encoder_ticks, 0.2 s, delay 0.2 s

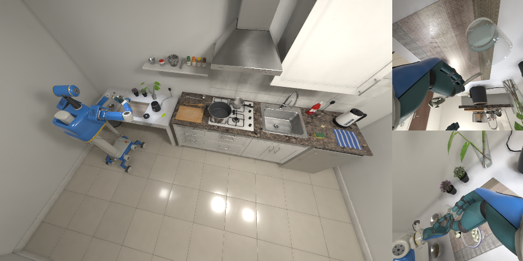R joints 28 90 -43 133 58 -21 132, 497 -157 250, 17 95 -28, 81 -29 -50, 26, tips 15 26 125, 24 67 126, 6 68 125. L joints 23 13 -18 97 65 -75 160, 564 -48 137, 45 -89 0, 37 19 91, 0, tips 16 -41 124, 23 -53 125, 8 -53 126. Torso joints 621. Base. Camera -448 -1580 1569, 50 19 -85, 33 -94 -2
2368,3067,1559,3558,2704,1814,3545,26,15,26,125,24,67,126,6,68,125,2305,2195,1838,3153,2784,1196,3874,0,16,-41,124,23,-53,125,8,-53,126,621,0,0,2048

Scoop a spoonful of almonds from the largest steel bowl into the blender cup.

2368,3068,1559,3558,2704,1814,3545,27,16,26,125,24,67,126,6,68,125,2310,2233,1789,3199,2719,1239,3871,0,18,-60,115,22,-47,123,5,-39,119,621,0,0,2048
